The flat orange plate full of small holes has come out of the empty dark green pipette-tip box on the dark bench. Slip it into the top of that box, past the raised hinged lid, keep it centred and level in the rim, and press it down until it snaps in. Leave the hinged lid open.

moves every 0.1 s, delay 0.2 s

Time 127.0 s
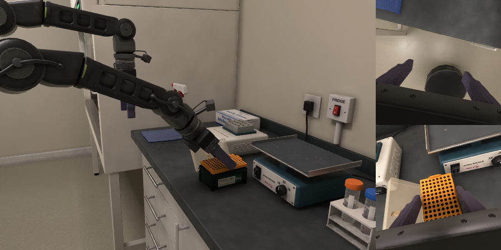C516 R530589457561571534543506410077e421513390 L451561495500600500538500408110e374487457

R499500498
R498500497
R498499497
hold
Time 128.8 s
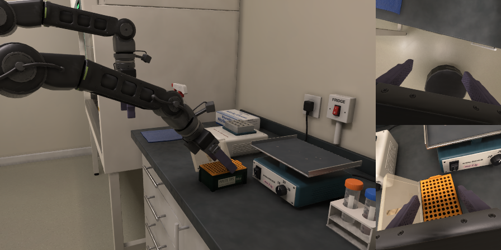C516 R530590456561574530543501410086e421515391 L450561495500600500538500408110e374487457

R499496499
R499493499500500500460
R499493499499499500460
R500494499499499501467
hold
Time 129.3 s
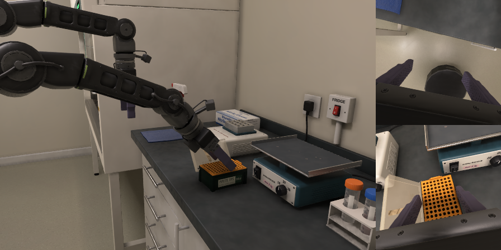C516 R530589456560574530544501410073e421515391 L450561495500600500538500408110e374487457

hold
hold
hold
hold
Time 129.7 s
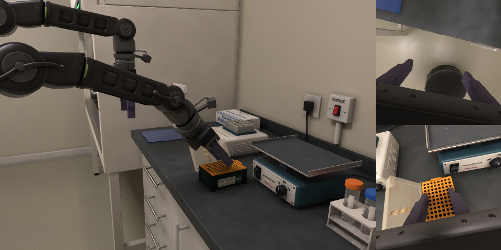C516 R530588456560575530544500410045e421515390 L450561495500600500538500408110e374487457

hold
R499502499
R499506499
R499509499
R499511499
R499517498
R499524498
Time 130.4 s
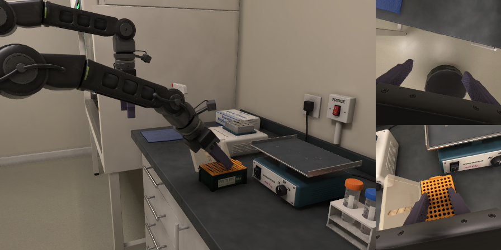C516 R530590457560574530544500410045e421516391 L450561495500600500538500408110e374487457

R499529498
R499534498
R499534498 L502501500
hold
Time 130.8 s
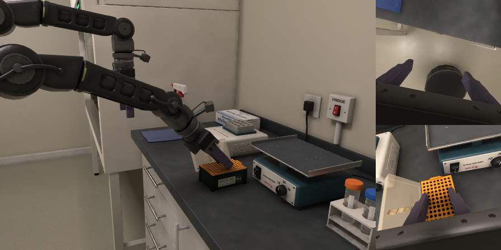C516 R530590457562572531544500410045e421517391 L450561494500600500538500408110e375487457

hold
hold
R499527498
R499519498
R499501498
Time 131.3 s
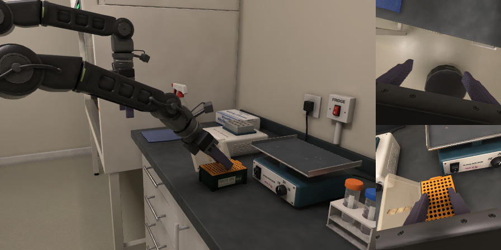C516 R530590457563571531544500410045e421517391 L450561494500600500538500408110e375487457

R497482498499500503540
R490461495500500501540e489476496 L499498499
R481449491500500500540
R473456486500500500540
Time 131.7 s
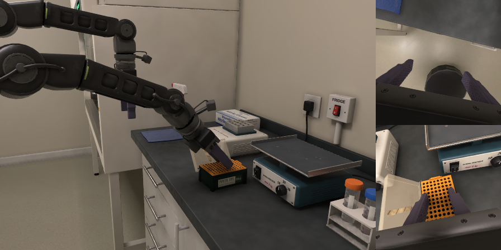C516 R530588457560574530544500410045e421515390 L451562495500600500538500408110e375487458

R471468485500500501540
R478479488499500501540
R486488492499500500540
R493495496500500500537
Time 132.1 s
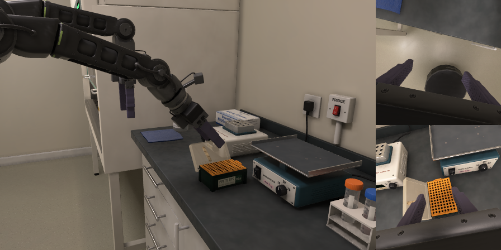C516 R520570452560574530544501410064e411498386 L450561495500600500538500408110e374486457

hold
hold
R499499499
hold
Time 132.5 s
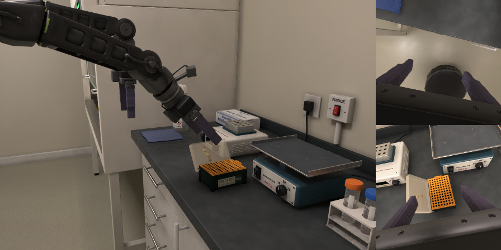C516 R517566450560574530545500410100e407494384 L450561495500600500538500408110e374487457

hold
hold
hold
hold
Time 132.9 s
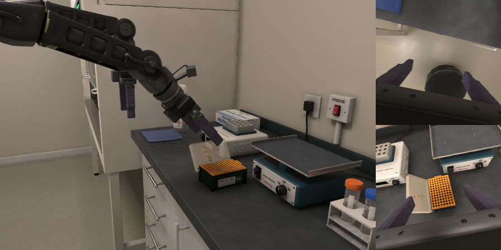C516 R517566450560574530545500410110e407494384 L450561495500600500538500408110e374486457

hold
hold
hold
hold
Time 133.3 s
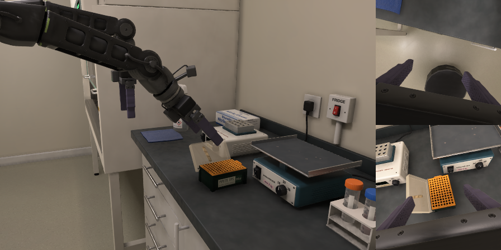C516 R517566450560574530545500410110e407494384 L450561495500600500538500408110e374486457

done
